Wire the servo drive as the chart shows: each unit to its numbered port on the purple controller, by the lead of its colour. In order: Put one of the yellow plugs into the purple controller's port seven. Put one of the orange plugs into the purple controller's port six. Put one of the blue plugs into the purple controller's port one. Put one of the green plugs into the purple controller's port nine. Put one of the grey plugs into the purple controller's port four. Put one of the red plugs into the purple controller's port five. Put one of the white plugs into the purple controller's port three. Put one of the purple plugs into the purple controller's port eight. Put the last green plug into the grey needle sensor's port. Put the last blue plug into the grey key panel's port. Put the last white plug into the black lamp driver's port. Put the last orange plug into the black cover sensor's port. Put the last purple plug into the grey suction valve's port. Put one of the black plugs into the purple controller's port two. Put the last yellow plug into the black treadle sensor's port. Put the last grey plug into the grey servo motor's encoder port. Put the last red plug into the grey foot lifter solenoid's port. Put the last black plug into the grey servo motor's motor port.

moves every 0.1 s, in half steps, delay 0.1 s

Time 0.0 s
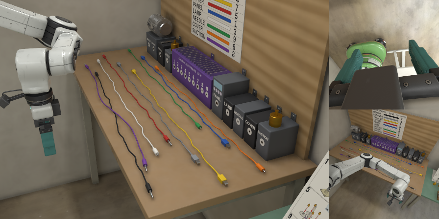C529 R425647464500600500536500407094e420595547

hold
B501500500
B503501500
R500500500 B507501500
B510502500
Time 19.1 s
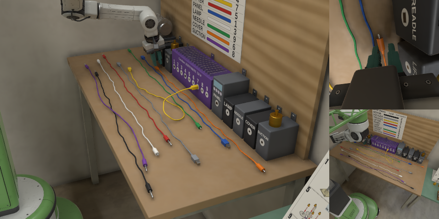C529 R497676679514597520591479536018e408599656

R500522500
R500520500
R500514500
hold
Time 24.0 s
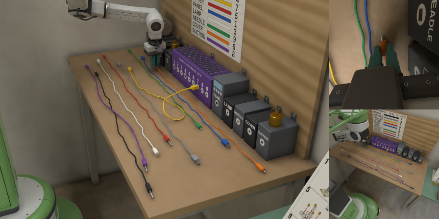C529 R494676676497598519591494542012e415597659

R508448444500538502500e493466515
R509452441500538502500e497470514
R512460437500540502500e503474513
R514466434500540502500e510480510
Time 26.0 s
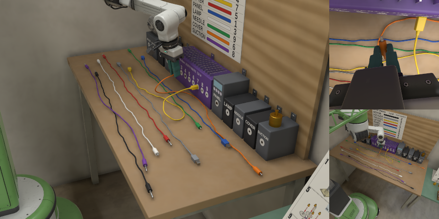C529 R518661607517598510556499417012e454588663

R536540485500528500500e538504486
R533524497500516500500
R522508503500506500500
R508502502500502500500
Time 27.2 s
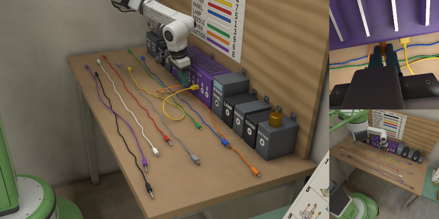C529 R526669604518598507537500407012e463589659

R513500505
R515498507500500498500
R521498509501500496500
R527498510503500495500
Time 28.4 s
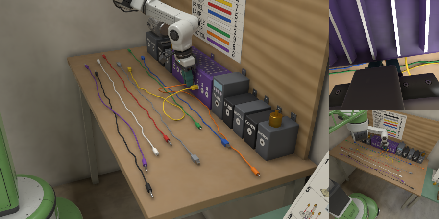C529 R530669605517598507537500407012e465589658

R502498500501500496500
R496500499500500498500
R495500497
hold
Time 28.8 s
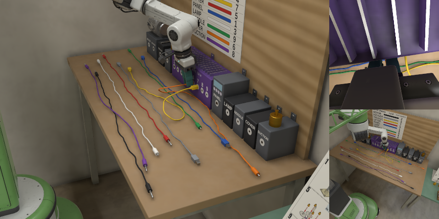C529 R530669605518598508537500407012e464590659

hold
R495498497498500502515
hold
R494498499500500502500
hold
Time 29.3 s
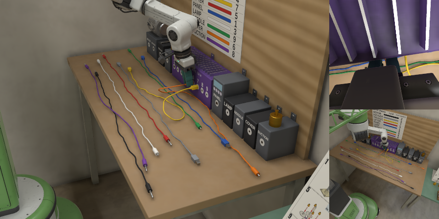C529 R530669605519598507537500407012e464590659

hold
hold
hold
hold
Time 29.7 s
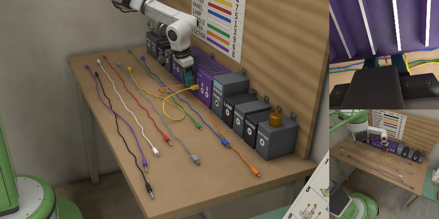C529 R529669605518598507537500407027e464590659

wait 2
R492480498e501484506
R482458498500498500500
R461448512500488500500
R443452528498476500500
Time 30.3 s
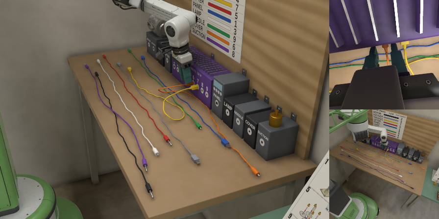C529 R527664605518598508539500408027e463587660

R434462549498466500500
R437474564500464500500e412480526
R444484578500462500500e409480521
R450492587500462500500e409482515
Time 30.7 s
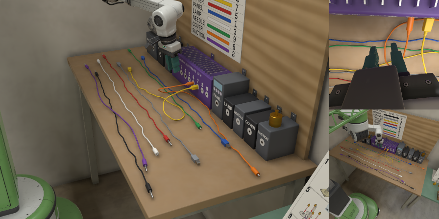C529 R514656617516598511559499419027e448583666

R455498595500462498500e408486509
R458500599500462498500e411486503
R458502599500462500500e418490499
R460500600500462500500e423490496
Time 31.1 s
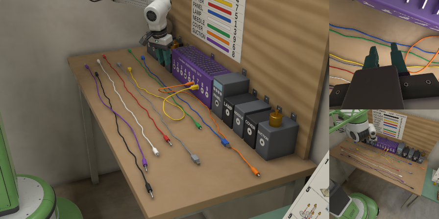C529 R504656637514598515579498439027e428580668

R460502600500462498500e432492491
R458502601500462498500e437490490
R458502601498462500500e445492490
R458500599498462500500e453494490
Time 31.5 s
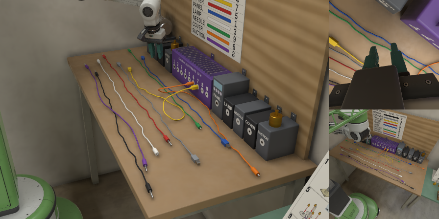C529 R496657658510598518593497463027e413578666

R460502600500462498500e459498489
R460504600500462498500e470502489
R464510599500462498500e481506492
R469514598500462498500e493510494
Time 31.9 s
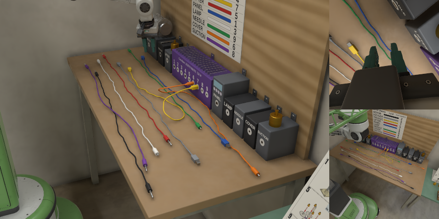C529 R487657679506598519599496490027e405577664

R470518600500462500500e503516497
R470522600500462500500e511518498
R475526597500462498500e520516502
R480528592502464498500e530516504
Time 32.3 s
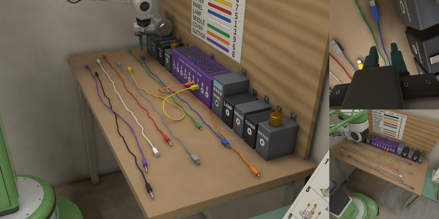C529 R481662700501598519598496518027e405580663

R485524577502472498500e530514504
R490518553500480500500
R496508528500490500500
R500502508502496500500
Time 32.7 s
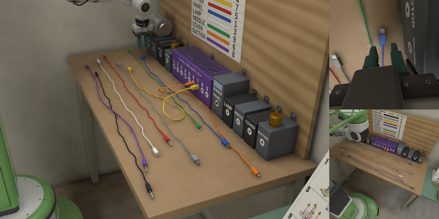C529 R478666714498598519593495537027e411583664

hold
hold
hold
R497520497500512502500
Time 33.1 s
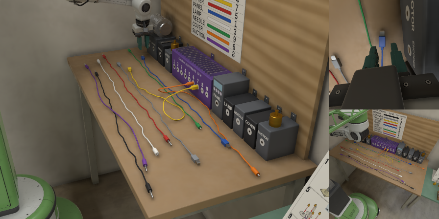C529 R478667715497598520593495537027e411584664

R495542495499524506500
R495552495496526507500
R497548495499520506500
R498544498499512504500
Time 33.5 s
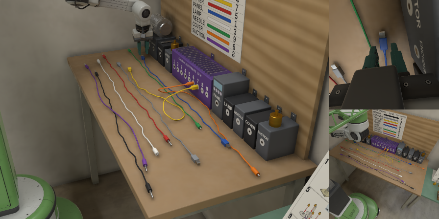C529 R478674714497598519597499525027e413587663

R500538498
R500522500
hold
hold
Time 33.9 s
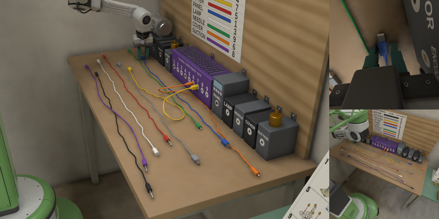C529 R477681714496598518598500520027e416591662

R500498500500500500473
hold
hold
hold
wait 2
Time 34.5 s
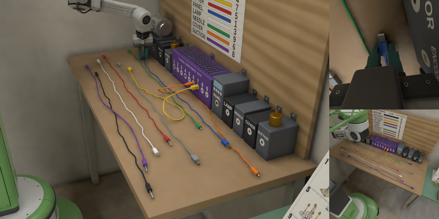C529 R477681714496598518598500520017e415591662

hold
hold
R500478498e491484504
R502454492500502500500e482470508
R503442476500514500500e468466505
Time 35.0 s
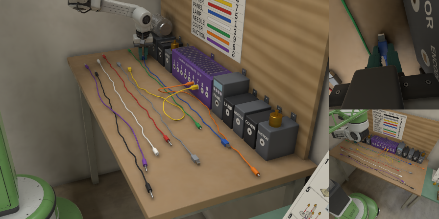C529 R477680713496598519598500520016e415590662

R507444457500530500500e461466502
R508448446500536500500e463464502
R511452441498538500500
R515458440498538500500
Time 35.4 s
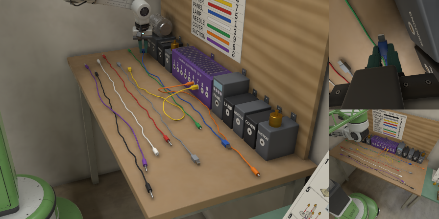C529 R479668706499598520600500503016e408582663

R516464436500538500500
R519470432500536500500
R521476433498536500500e491480502
R523482431498536502500
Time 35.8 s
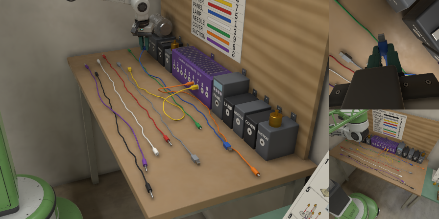C529 R482660693505598519597500475016e402578663

R526488428500538500500
R528492426500538500500
R528496426500538500500
R529498424500536500500e521492509
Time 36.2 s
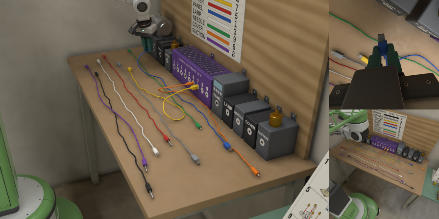C529 R487657678510598517587500450016e403576664

R529498424498536500500
R530500429498538500500
R531508433498538500500
R531518441500536500500
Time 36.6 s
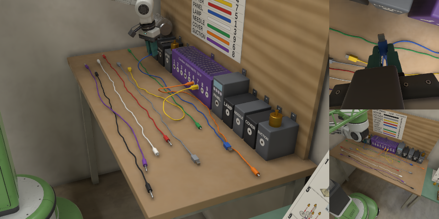C529 R493657662514598513570500429016e407575665

R534530448500536500500
R535542461500536500500
R535550471500534500500e544520503
R534540485500526500500
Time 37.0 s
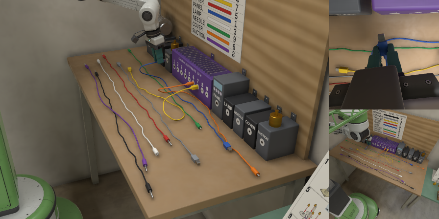C529 R500663651517598509549500413016e415579666

R531520499500514500500
R520508504
R508502502
hold
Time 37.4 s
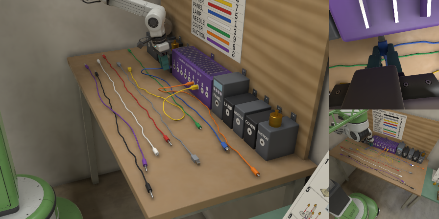C529 R506669650517598507537500407016e422581667

hold
hold
R506500501
R513500505
R515500505
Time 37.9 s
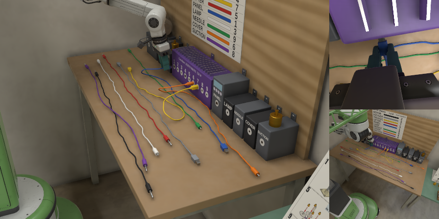C529 R507669650517598507538500407016e422581667

R515498507500500498500
R517498508
R523498509503500497500
R527498510503500495500
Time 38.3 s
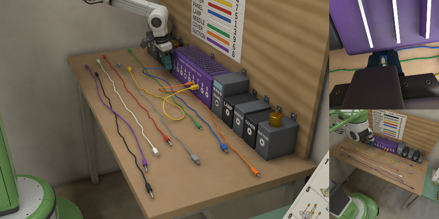C529 R510669651518598507537500407016e425582667

R528498512
R523496509
hold
R521498509
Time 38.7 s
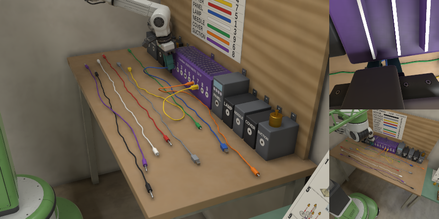C529 R512669652517598507537500407016e427582667

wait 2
R507498504501500494500
R498498500501500496500
R496498499500500498500
hold
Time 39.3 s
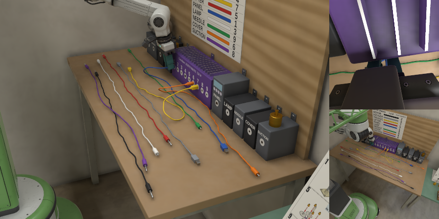C529 R512669652518598507537500407016e426582667

hold
R498498498500500500510
R497498497500500500508
hold
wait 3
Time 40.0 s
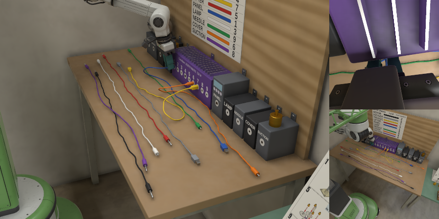C529 R511669652518598507537500407021e426582667

hold
hold
R492480498e495482505
R484460501500498500500
R463450512500488500500
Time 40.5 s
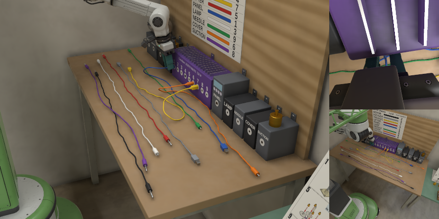C529 R511669651518598507537500407024e425581667

R445454525500474500500
R438462542500466500500
R441472555500464500500
R447484564500464500500e449482491
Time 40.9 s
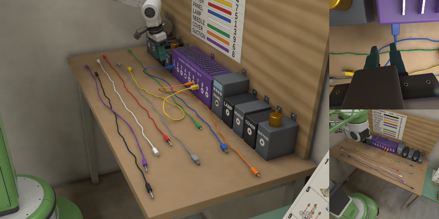C529 R501658657517598510551500414024e414575667

R454490572500462500500
R460496579500462500500
R463500584500462500500
R463502586500462500500e483496494
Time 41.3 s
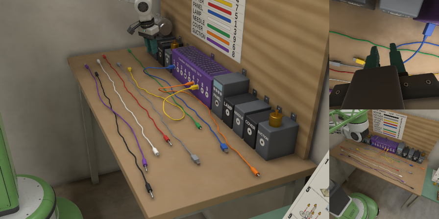C529 R491656671514598514573500431024e404573665

R462500588500462500500
R464500588500462500500
R465502587500462500500
R463502586500462500500
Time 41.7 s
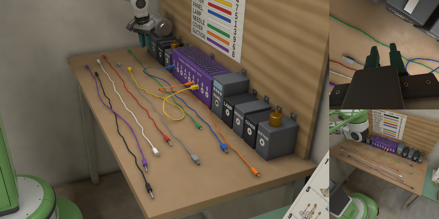C529 R483656690509598517589499454024e401573664

R460502588502462500500e504502501
R461504586502462500500e511500505
R463506584500462500500e517504506
R461512584500464500500e521512505
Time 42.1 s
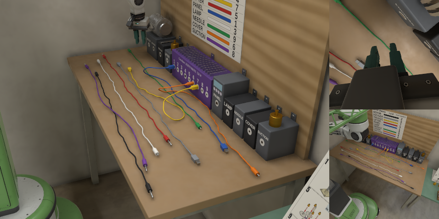C529 R475657708504598519598500480024e402574664

R461514584502464500500e525514506
R460518581502462500500e531514507
R458522579500462500500e538516506
R456526579500462500500
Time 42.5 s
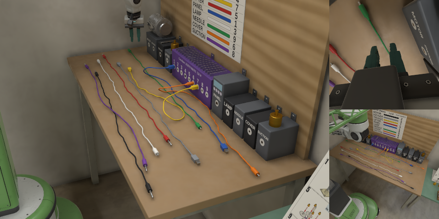C529 R468660724500598519600500504024e407577665

R459526575502464500500
R468524561502470500500
R476518546502478500500
R486510526
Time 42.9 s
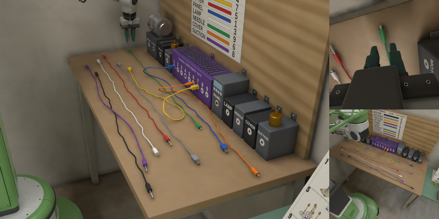C529 R459665741494598517595500532024e418581666

hold
R500498500502500500500
hold
hold
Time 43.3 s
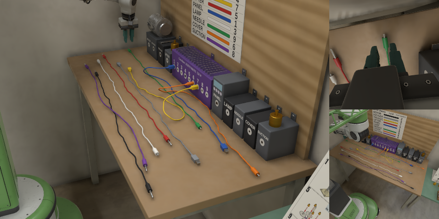C529 R457667744493598517593500537024e421582666

R503522497
R506544493500502500500
R506552491
R506546493500502500500
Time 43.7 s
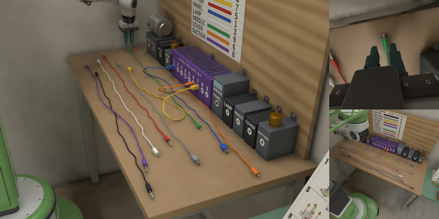C529 R457671743493598518593500537024e423585666

R503542497
R500536498
R498520500
hold
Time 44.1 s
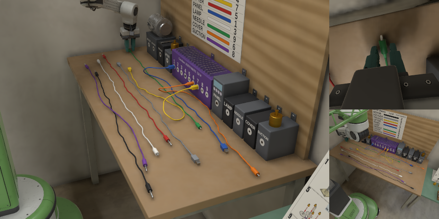C529 R458680742493598517593500536024e428590664

hold
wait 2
R500498500500500500476
hold
hold
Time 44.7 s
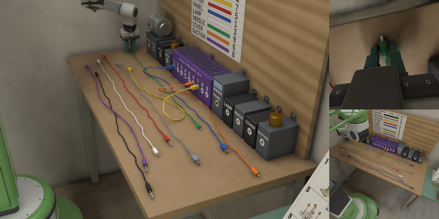C529 R458681742493598518593500536024e429590664

hold
hold
hold
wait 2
R503474497
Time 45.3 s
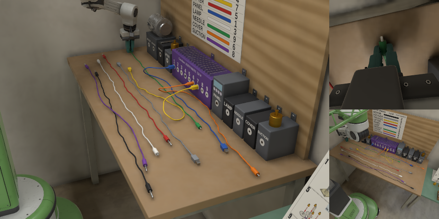C529 R458681742493598518593500536012e429590664

R506450489500504500500e451466508
R513434470500512500500
R522434445500518500500
R530434427500522500500
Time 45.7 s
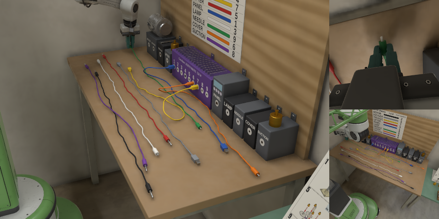C529 R459673740494598518595500532012e420585665

R535440413498526500500
R539452404498528500500e448466495
R542466399498528502500e464470496
R545480395498528502500e476480497
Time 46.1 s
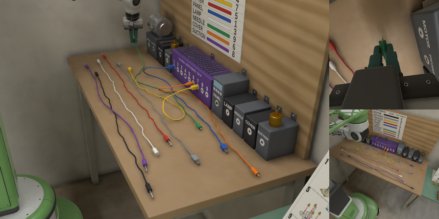C529 R466660723498598520599499515012e405577664

R546492393498526500500e484492497
R546498391498526500500e492494498
R546498391498526500500e502498500
R548498394498526500500e509498504
